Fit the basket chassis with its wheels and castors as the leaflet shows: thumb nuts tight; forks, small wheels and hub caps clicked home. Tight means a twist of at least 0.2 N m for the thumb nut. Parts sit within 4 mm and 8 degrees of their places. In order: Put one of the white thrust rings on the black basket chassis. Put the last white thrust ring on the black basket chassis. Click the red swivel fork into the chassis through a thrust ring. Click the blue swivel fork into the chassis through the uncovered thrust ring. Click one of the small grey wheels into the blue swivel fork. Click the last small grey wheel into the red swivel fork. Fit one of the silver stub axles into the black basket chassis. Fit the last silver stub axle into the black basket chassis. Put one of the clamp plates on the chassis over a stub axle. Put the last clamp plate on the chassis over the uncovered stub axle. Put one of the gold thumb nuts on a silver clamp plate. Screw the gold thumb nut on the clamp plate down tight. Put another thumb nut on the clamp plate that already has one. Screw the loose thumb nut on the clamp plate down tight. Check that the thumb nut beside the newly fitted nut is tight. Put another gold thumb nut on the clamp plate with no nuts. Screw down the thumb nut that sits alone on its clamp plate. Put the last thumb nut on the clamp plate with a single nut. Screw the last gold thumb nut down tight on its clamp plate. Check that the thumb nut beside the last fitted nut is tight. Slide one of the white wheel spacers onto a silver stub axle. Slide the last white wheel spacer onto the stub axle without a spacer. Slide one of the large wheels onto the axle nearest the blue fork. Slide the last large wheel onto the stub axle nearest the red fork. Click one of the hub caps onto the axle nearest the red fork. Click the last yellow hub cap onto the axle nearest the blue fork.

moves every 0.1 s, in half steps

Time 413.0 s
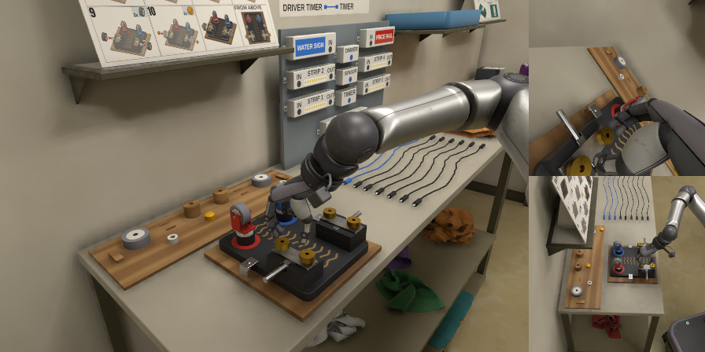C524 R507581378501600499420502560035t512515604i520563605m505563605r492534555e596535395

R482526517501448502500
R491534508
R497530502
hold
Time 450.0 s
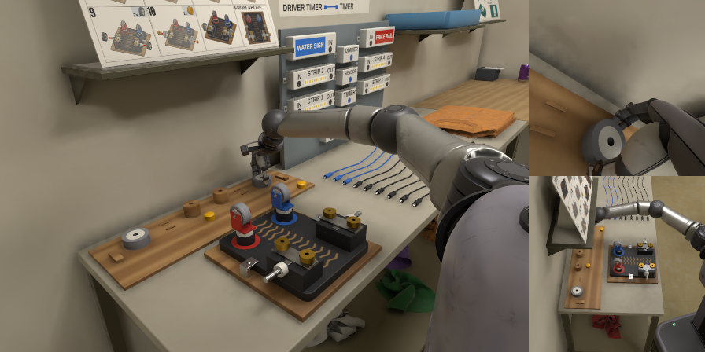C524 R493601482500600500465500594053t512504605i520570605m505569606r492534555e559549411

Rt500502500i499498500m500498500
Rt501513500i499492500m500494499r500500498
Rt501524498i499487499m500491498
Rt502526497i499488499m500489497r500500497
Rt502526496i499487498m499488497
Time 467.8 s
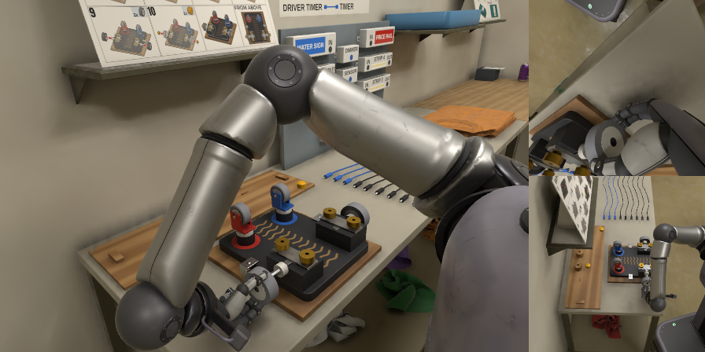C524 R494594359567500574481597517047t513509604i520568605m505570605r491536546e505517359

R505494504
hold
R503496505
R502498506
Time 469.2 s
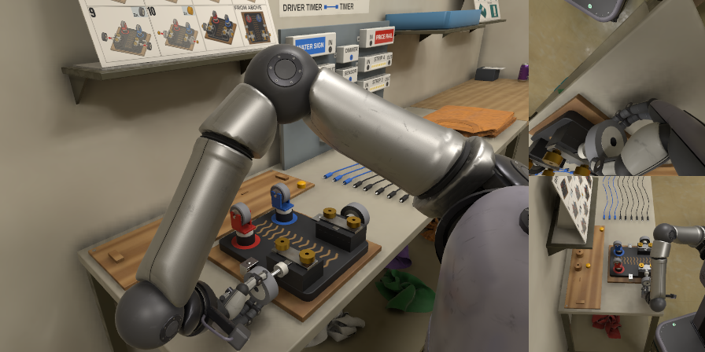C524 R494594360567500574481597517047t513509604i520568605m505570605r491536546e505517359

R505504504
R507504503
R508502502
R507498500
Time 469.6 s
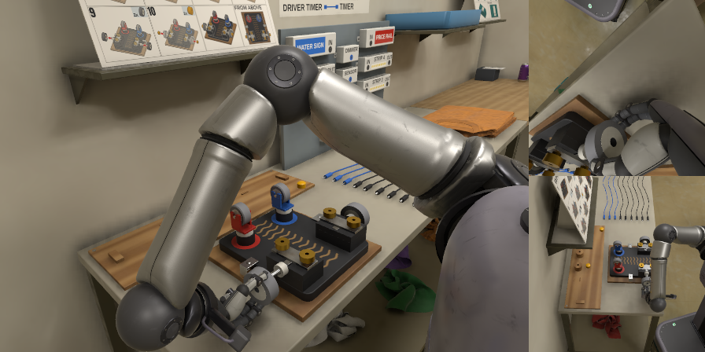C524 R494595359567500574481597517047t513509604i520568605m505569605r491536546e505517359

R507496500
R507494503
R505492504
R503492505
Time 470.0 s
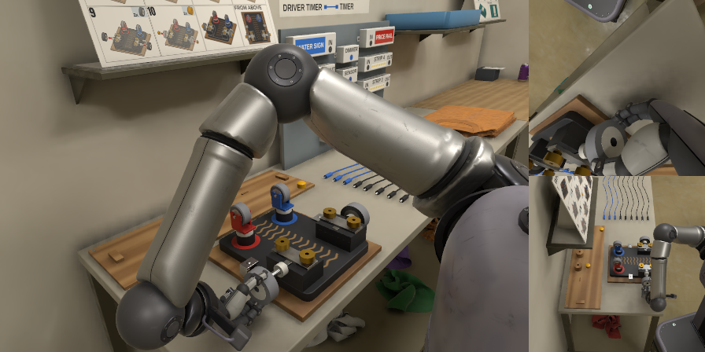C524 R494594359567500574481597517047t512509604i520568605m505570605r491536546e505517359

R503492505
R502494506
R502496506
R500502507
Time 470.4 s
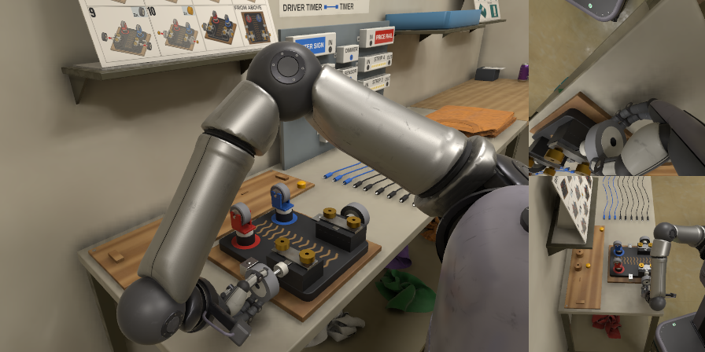C524 R494593360567500574481597517047t513510604i520568605m505570605r491536546e506517359

hold
R498506501
R500508500
R501508497
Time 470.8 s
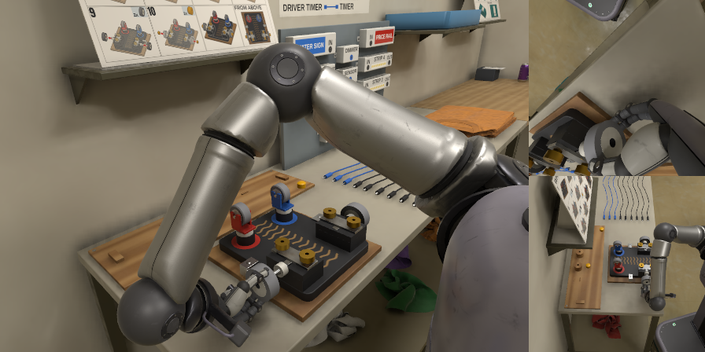C524 R494594361567500574481597518047t514508604i520567605m505568605r491536546e506517359

R502506496
R502502496i499492499
R503500498e502502506
R502498499
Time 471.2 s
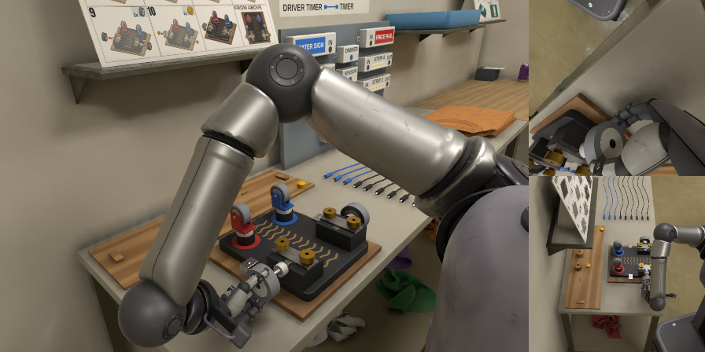C524 R494594360567500574481597518047t513508604i520566605m505568605r491536546e505517359

hold
hold
hold
R512500511
R525500522
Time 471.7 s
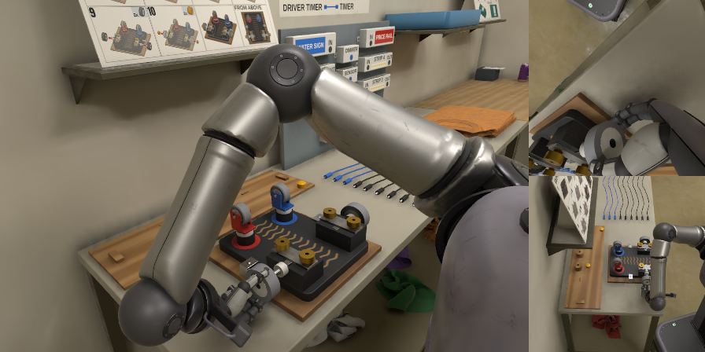C524 R494594361567500574481597517048t513508604i520567605m505568605r491536546e506517360

R529500529
R527500525
R518500516
R511500509
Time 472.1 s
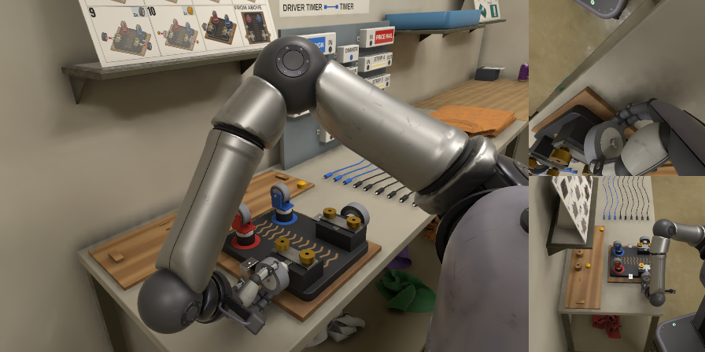C524 R498594365567500574481597517047t513508604i520567605m505568605r491536546e508515363

hold
hold
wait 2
Rt502521497i499494499m500491498
Rt501507500i500498500m500497500
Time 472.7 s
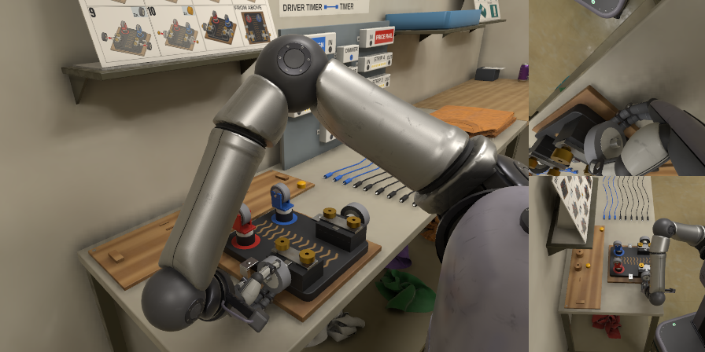C524 R499594365567500574481597517048t513508604i520567605m505568605r491536546e508515363

Rt500499500i500501500m500501500
Rt500498500i500502500m500502500
R502500499t500497500i500503500m500503500
Rt500497500i500504500m500504500
Rt500495500i500507500m500506500r500499504
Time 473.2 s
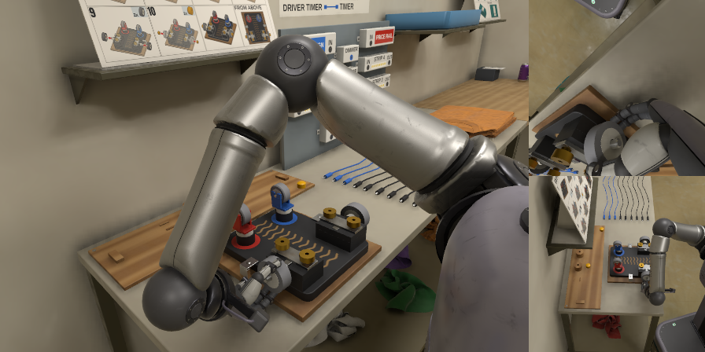C524 R499594365567500574481597517055t513504604i520570605m505572605r491536546e508515363

Rt500497500
Rt500499500r501499504
Rt500501500r501499505
R497498495
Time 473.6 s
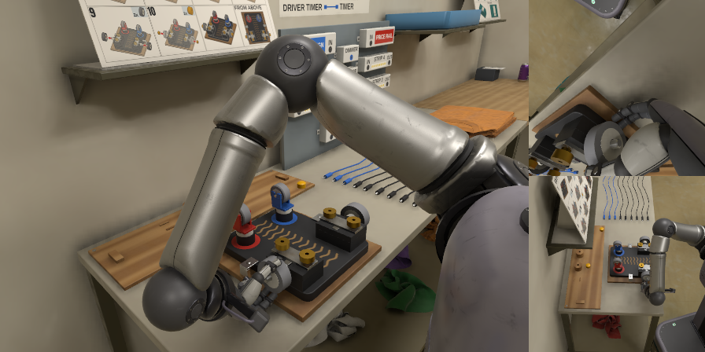C524 R499594365567500574481597517063t513501604i520575605m505576605r491535551e508515363

R475498478499502503500r500499504
R451496461497504509500t500501500i500499500e483516482
R434494470490512528500t500502500m500499500
R431490494481522550500t500501500i500498500m501500500
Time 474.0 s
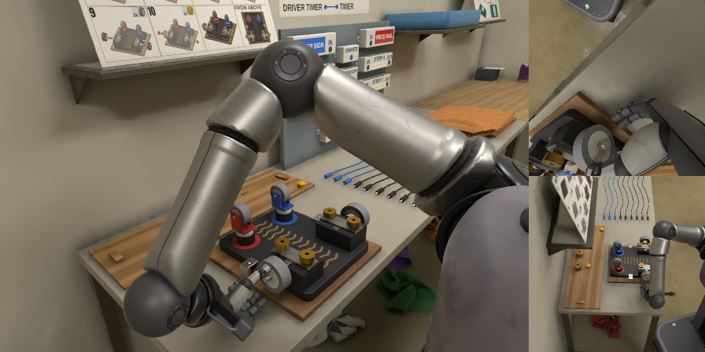C524 R495594362568503573478596517062t513502604i520575605m505576605r492534555e507516361

R435486529470534574500t500507501i499496501m500496500r500500499
R440482553461540589500t500503500i500498500m500497500r500501500
R444480567458544599500t500507500i500496500m500497500e613456612
R446480573458544601500t500501500i500499500m500498500r500500501e626468615
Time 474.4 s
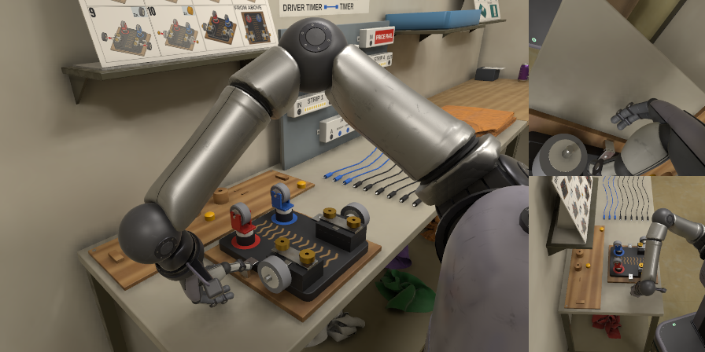C524 R483594367570546554441580508053t513507605i520572605m505573605r492534555e518510373

R448480577459546600500t500503500i500497500m500497500r500499500e631486611
R452482579460546597500t500499500i500499500m500499500
R456484585464546592500t500505500i500497500m500498500r500500499
R461486592466544586500t500501500i500499500m500497500r500501500
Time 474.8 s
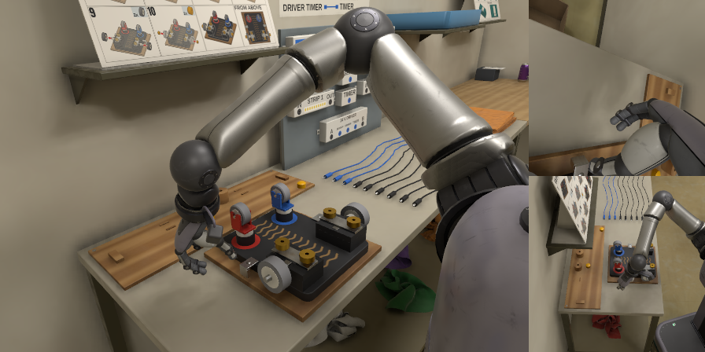C524 R475593377548583528413547512049t513509605i520570605m505571605r492533555e537509390

R464488600472544577500t500507499i500496500m500496499e605540569
R468490609477544566500t499501500i500498500m500497500r500500501
R471492624483544553500t500504500i500497500m500498500r500499500
R475492638488544542500t500510498i500494499m500494499r500500498
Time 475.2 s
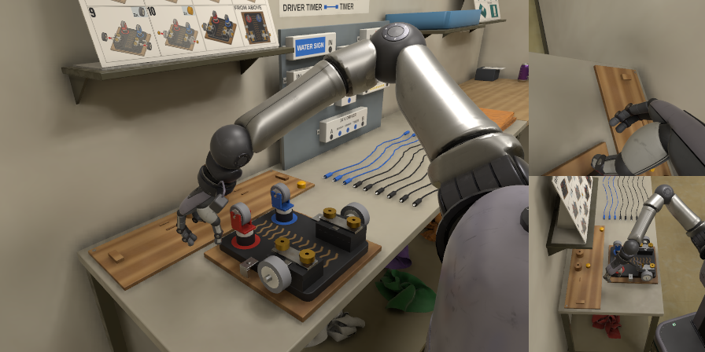C524 R467591394511599504406509532041t513513605i520566605m505567605r492534556e552515400

R481492653494542526500t500503500i500498500m500499500r500500499
R486494664497542514500t500509498i500495499m500495499r500500498e506534520
R487494669500540507500t500499500i500499500m500500501r500500501e488532515
R490500659501538502500t500507499i500496500m500496500r500500499e473530511
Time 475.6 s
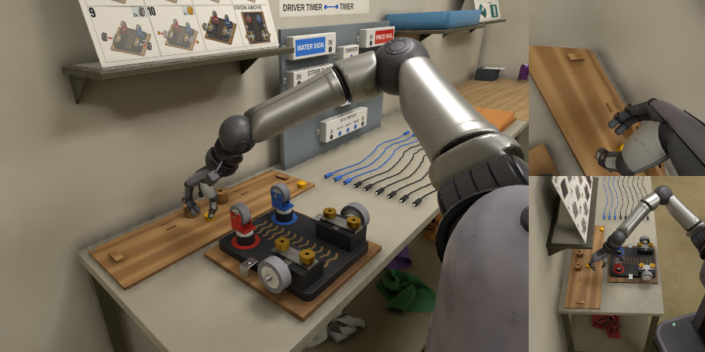C524 R464590419500600499415500553029t513521603i520561605m505563605r492534554e554520403

R493518621501530502500t500495501i500501501m500500501r500500502e470528509
R496536575r500500501
R498536536i500502500
hold
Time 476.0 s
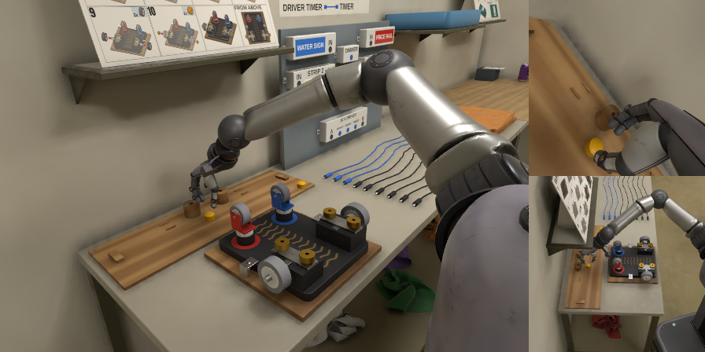C524 R463594435499600499422500563033t513517604i520562605m505563606r492534555e550524405

R501508502502502499500
hold
hold
hold
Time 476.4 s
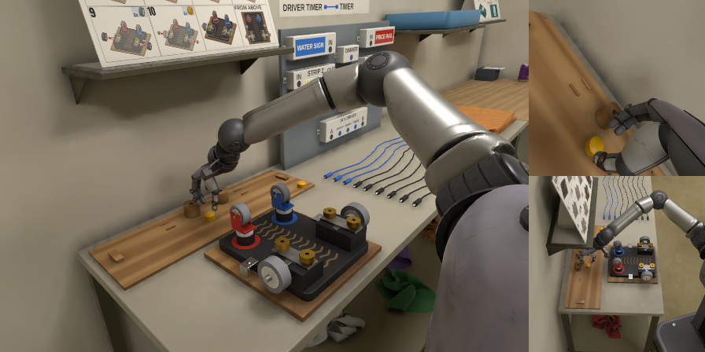C524 R463596435500600500423500564034t513517604i520562605m505563606r492534555e549525404

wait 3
R498498497
hold
hold
R501498497
hold
hold
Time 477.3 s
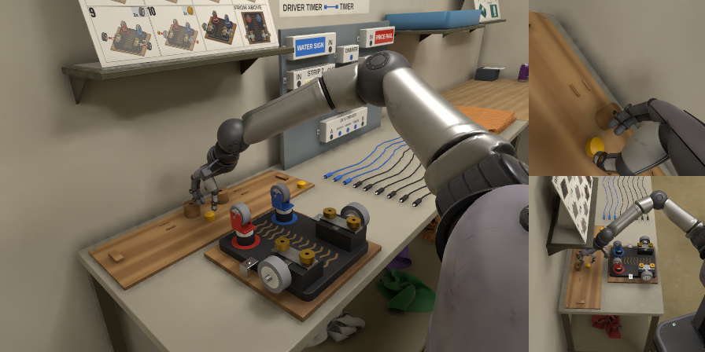C524 R462596435500600500423500564034t513517604i520562605m505563606r492534555e549524404

R502512499
R504526499
R504536499
R503538498
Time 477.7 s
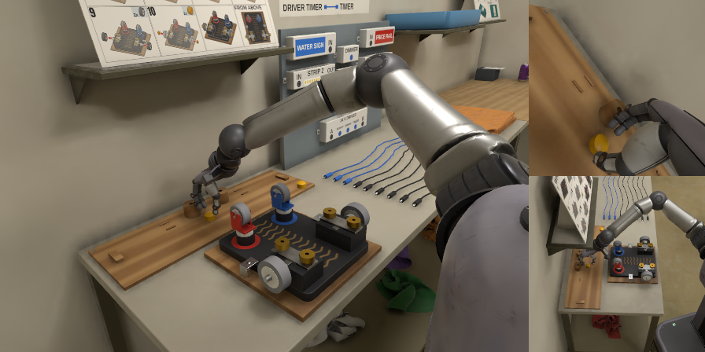C524 R463599435500600500423500564033t513517604i520561605m505562605r492534555e549525405

R501528497
Rt500504500i500497500m501496500
Rt500505501i500497501m500495500
R496506498500498500500t500505500i501497501m500495500
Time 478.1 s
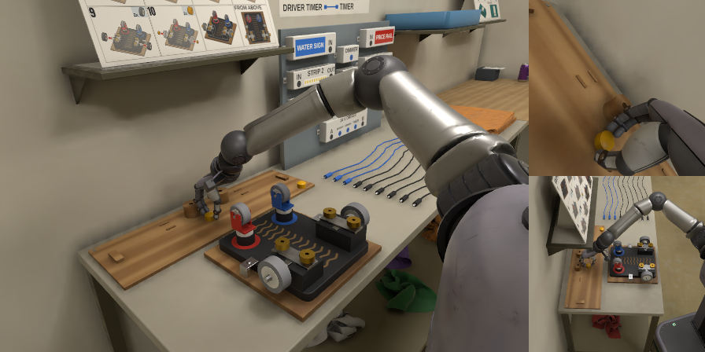C524 R463602435499600500423500564025t513520605i519556605m505558605r492534555e548526405

Rt500505500i501497501m500495500
Rt500505500i500495500m500495500
Rt500502500i500494500m501495500
Ri500498500m501499500
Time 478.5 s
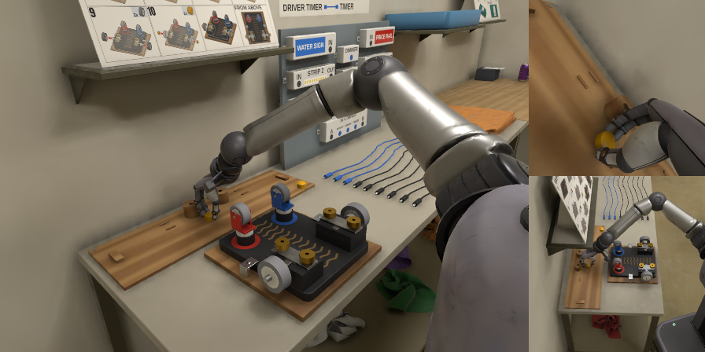C524 R463602435499600500423499564019t513522605i520553606m505553606r492534555e548526405

Rt500508498i499496499m500498499
Rt501515495i499494497m500496497r500500498
Rt502519494i498491497m500493497
Rm500493497r500500497
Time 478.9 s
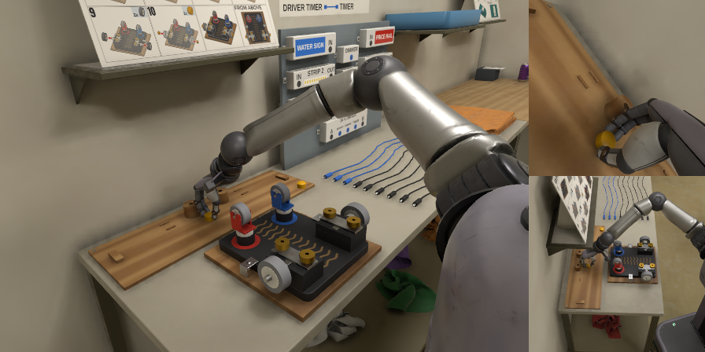C524 R463602435499600500423499564017t513524604i520554606m505553605r492534554e548526405

R499500498i498490497
Rr500500498
Rr500500498
hold
Rm500493497r500500498
hold
R499496496501500497500r500501498
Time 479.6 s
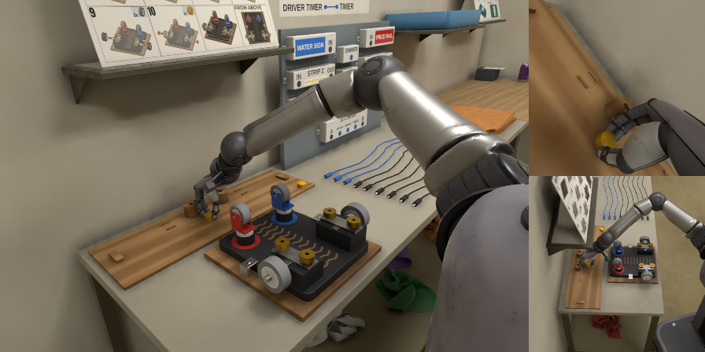C524 R463602435499600500423499563017t513524604i520553606m505553605r492534550e548526405

R500470476500494490500
R500444450501488480500t502515496i499491497m500494498r500501498
R500430403501476466500t501512497i499492498m500495499e491456477
R500434362502466450500r500501499e469448465
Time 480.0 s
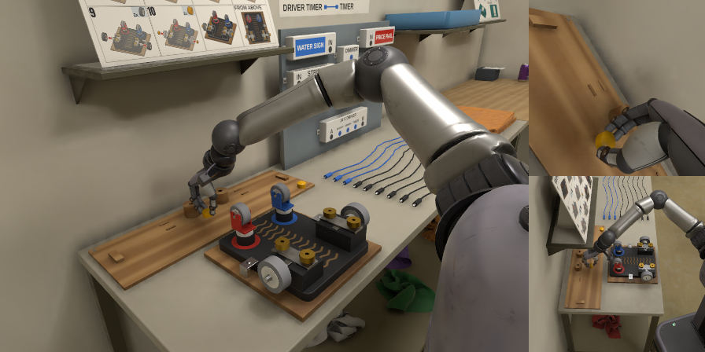C524 R463595427510599501419508558017t513524604i520553606m505553605r492535547e548522403

R503442334502458438500t502514496m500494498e449446453
R503450319503454433500t502516495i499491497m500493497e429446442
R506454317502452428500t502518494i498490496e417454431
R510460319503450426500e408464425
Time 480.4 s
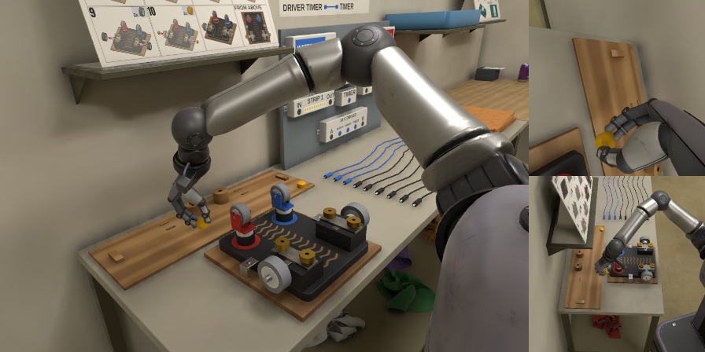C524 R465587400543590510415536538017t513524604i520553606m505553605r492536547e539514395

R516470325503448423500i498490497m500493497e402476419
R523482332502446421500t502517495e399490416
R532496345501444417500e397506413
R543512357502442411500e399522412
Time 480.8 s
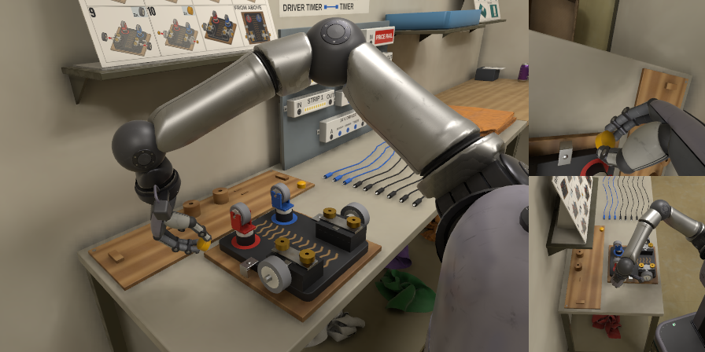C524 R469584379568569525427565519017t513524604i520553606m505553605r492536547e524511382

R555530375504438406500e401538415
R567546389504436403500e406554419
R578558405503434401500
R582560422504438406500e427560421
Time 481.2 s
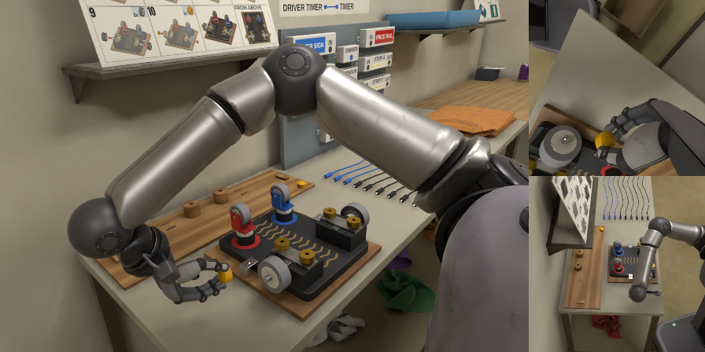C524 R481589360579523557471596501017t513524604i520553606m505553605r492536547e509518369

R579546456503452426500e456534438
R570530489502468453500t501512497i499492498m500495498e480512467
R551514507500484476500e499498491
hold
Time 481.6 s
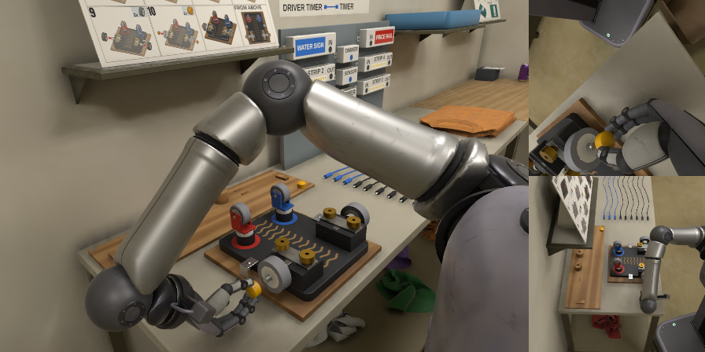C524 R490594358571502570498600499017t513523605i521553606m505553605r492536547e504522362

hold
hold
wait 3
R501500502
hold
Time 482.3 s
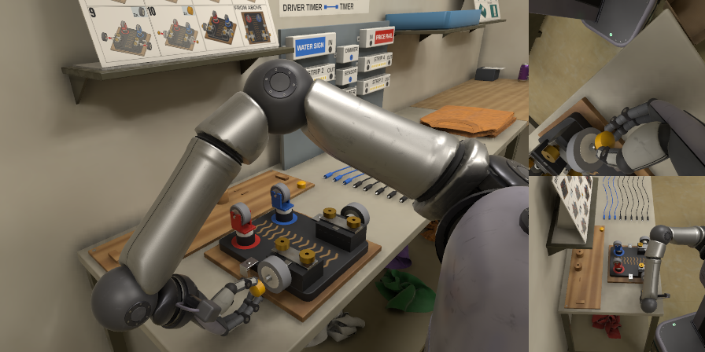C524 R491594359571502571499600499017t513523605i521553606m505553605r492536547e504522362

hold
hold
hold
R508500504500498500500t502513497
R514498510500496500500
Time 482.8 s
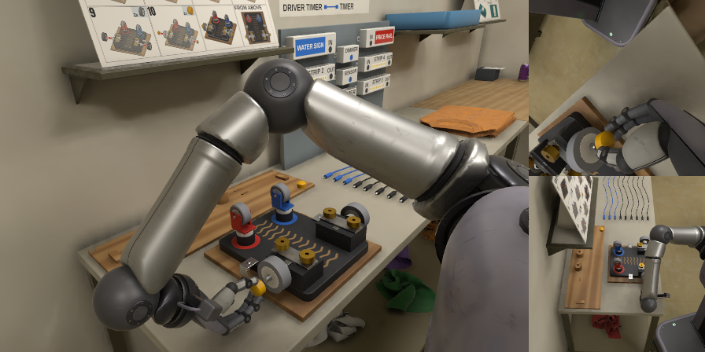C524 R492594359570502571499600499017t513523605i521553606m505553605r492536547e504521363

R517498515
R517498515
hold
R508498504
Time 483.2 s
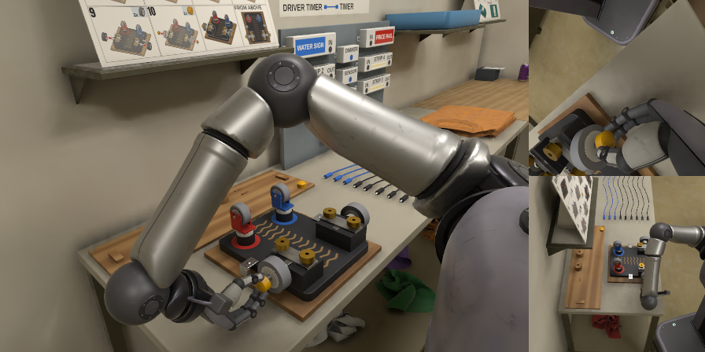C524 R494594361569502572499600499017t513523605i521553606m505553605r492536547e506520364

Rt502514496i498492497
Rt502515495i498491497m499494497
Rt502517495m499493497
Ri498490497
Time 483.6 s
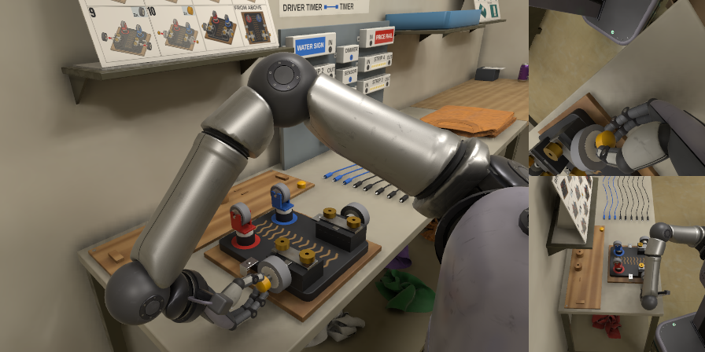C524 R494594361569502572499600499017t513524604i520553606m505553605r492536547e506520364

hold
R504500502
hold
R504502502
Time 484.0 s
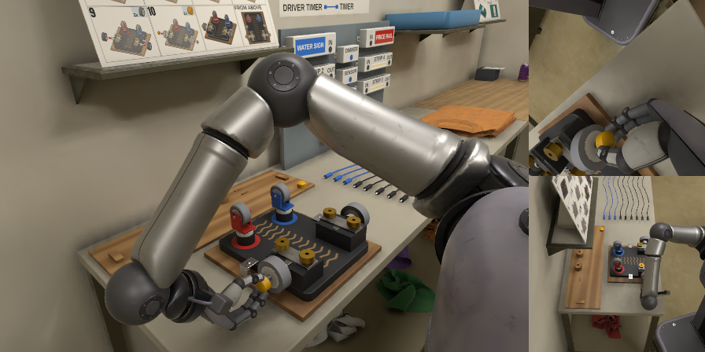C524 R494594361570502572499600499017t513524604i520553606m504552605r492536547e506520364

R504502499
R504500499
R504498499
R506496501
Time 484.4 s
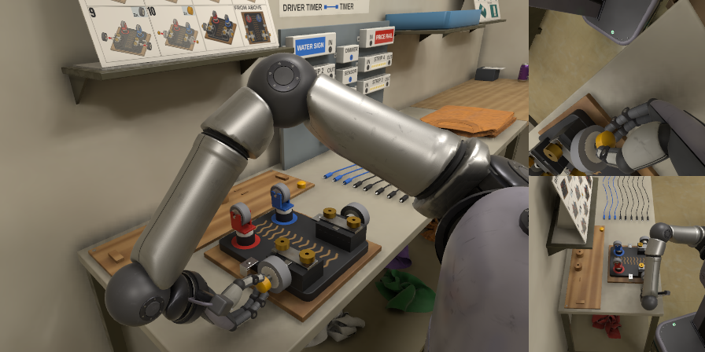C524 R494594361570502572499600499017t513524605i520553606m504552605r492536547e506520364

R504494502
hold
R502496503
R501498504
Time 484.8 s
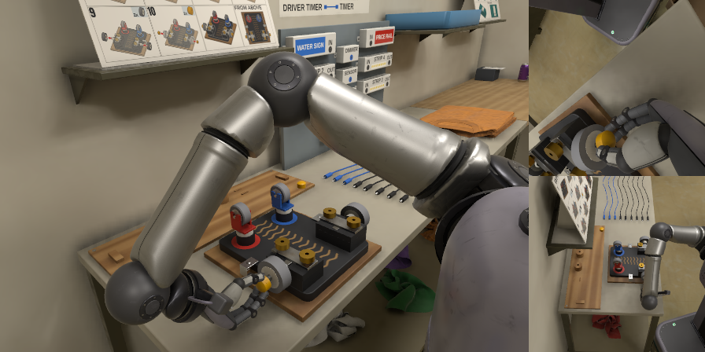C524 R494594361569502572499600499017t513524604i520553606m504552605r492536547e506520364

R501500504
R502502503
R504502502
R506502501t500517494
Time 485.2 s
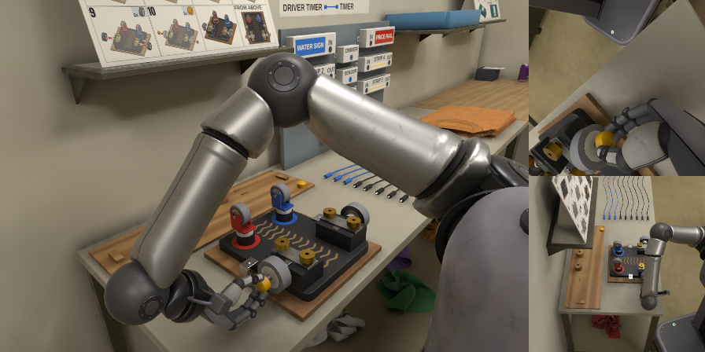C524 R494594361570502572499600499017t514524605i520553606m504552605r492536547e506520364

R506500501
R506498501
hold
hold
R504500502
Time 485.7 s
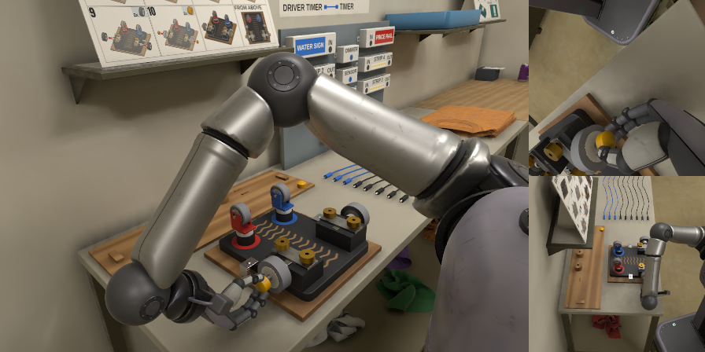C524 R494594361570502572499600499017t513524604i520553606m504552605r492536547e506520364

R504504502
R504504499
R506502498
R506498498
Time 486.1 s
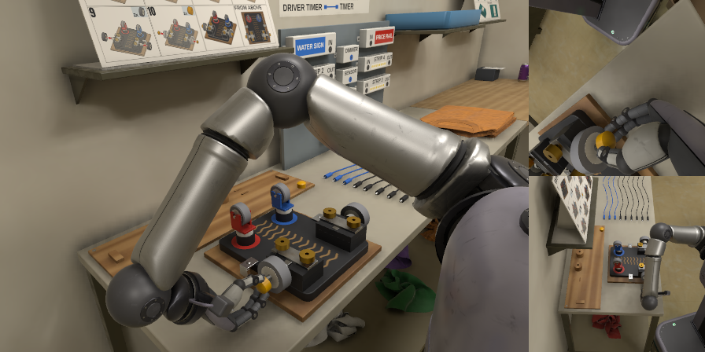C524 R494595361570502572499600499017t512524604i520553606m504552605r492536547e506520364

R506494498
R504492499
R504492502
R502492503
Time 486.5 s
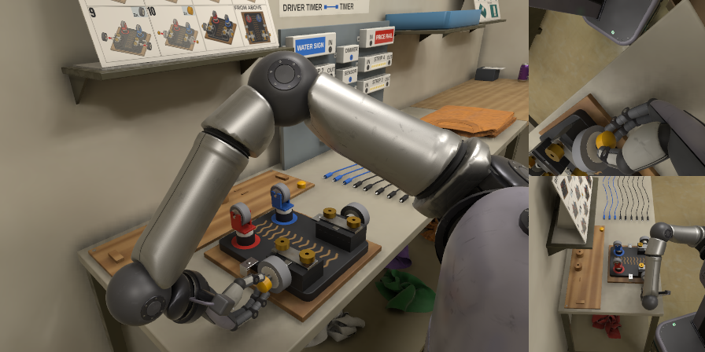C524 R494594361569502572499600499017t512524604i520553606m504553605r492536547e506519364

R501494504
R499496506
R497500507
Rt502511497i499492497m501496498
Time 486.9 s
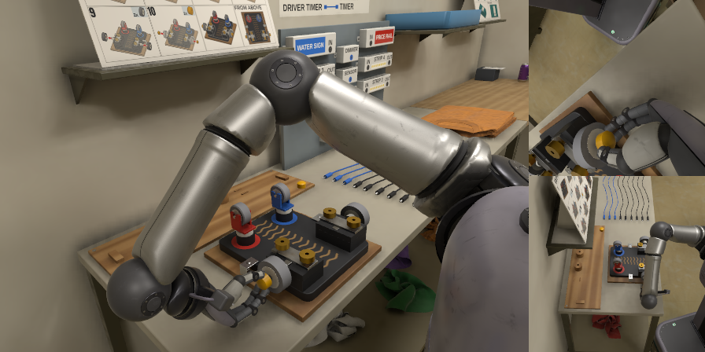C524 R494593362570502572499600499017t512524604i520553606m504553605r492536547e506519364

R496504501
R497506499t501512497
R499506498
R501506497t501515496m499495499
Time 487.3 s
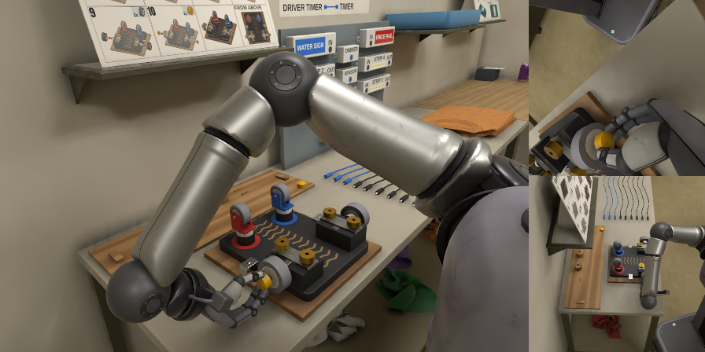C524 R494594362570501572499600499018t513522605i520552605m505552605r492536547e506520364

R502506496t501518495i498492498m499495498
R502502496t501520494
R503498498t502519495
hold
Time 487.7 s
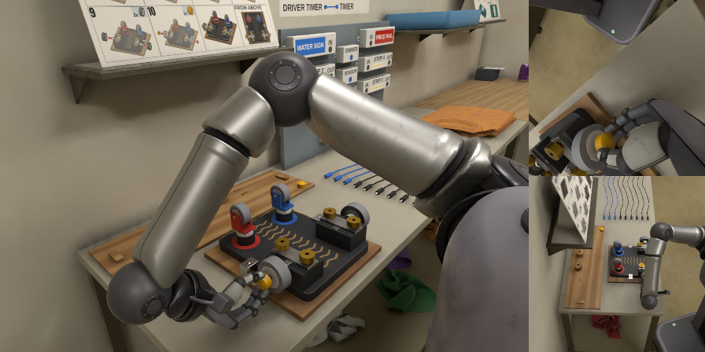C524 R494594362570501572499600499017t512522605i520552605m504551605r492536547e506520364

hold
hold
R505500504t503523492i499490496m500494497
R510500508t504531487i498486494m500489495
R515500512i498485494
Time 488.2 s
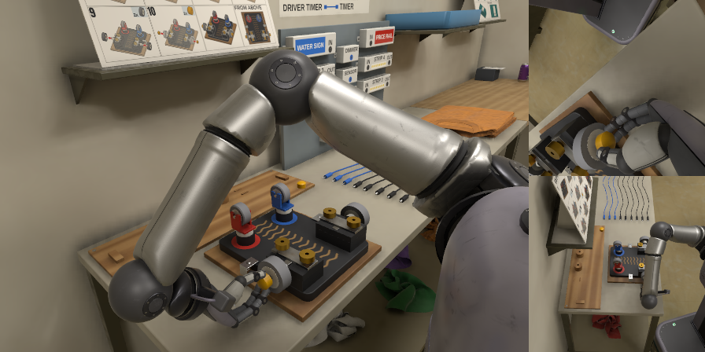C524 R495594362570501572499600499016t512523604i521552605m505551604r492536547e506519364

R517502515t504531486i497485494e509498520
R515502512e507500517
Re505500514
R511502509
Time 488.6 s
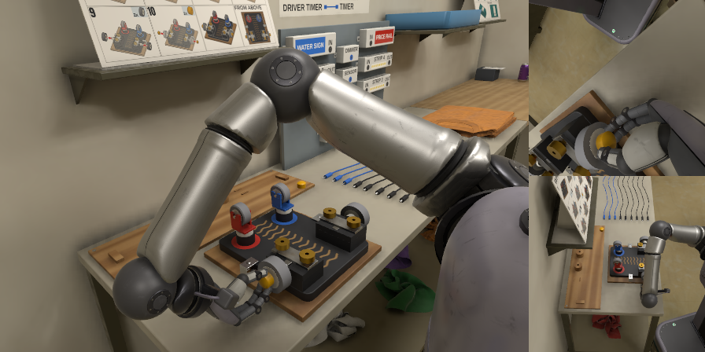C524 R495594363569502572499600499016t512523604i520551605m505551604r492536547e507519366

hold
hold
R503502501
R495502493
R494502492
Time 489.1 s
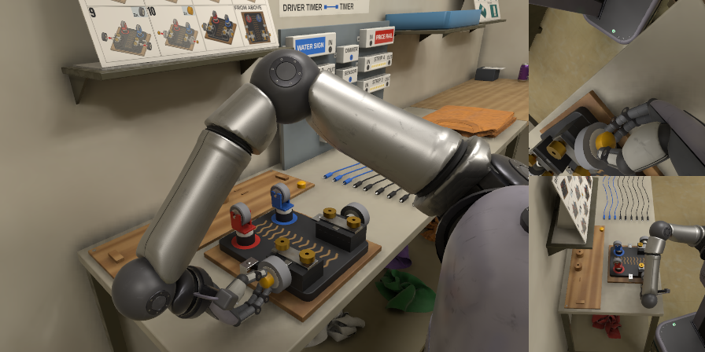C524 R495594362570502572499600499016t512523604i520551605m505551604r492536547e507519366

hold
Rt506531486
R497502495
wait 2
Rt504524491i498489496m500492497
Rt501509498i499496499m500497499
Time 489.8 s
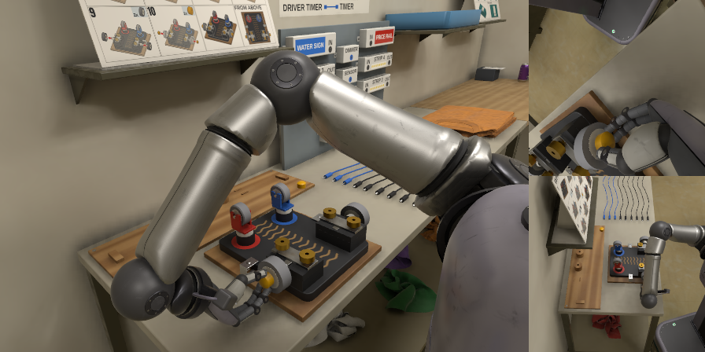C524 R495594362570502572499600499016t512523604i520552605m505551605r492536547e506519365

Rt500499500i500501500m500501500
Rt500498500i500502500m500502500
Rt500498500i500504500m500504500
Rt500498499i500505500m500505500
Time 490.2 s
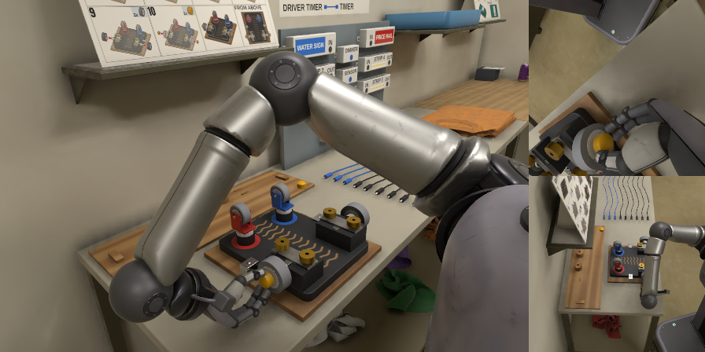C524 R494594362570502572499600499023t512519605i520554605m505554605r492536547e506520365

Rt501496499i500508500m500508500r500499504
Rt501497500
Rt500499500r500499505
Rr500499504
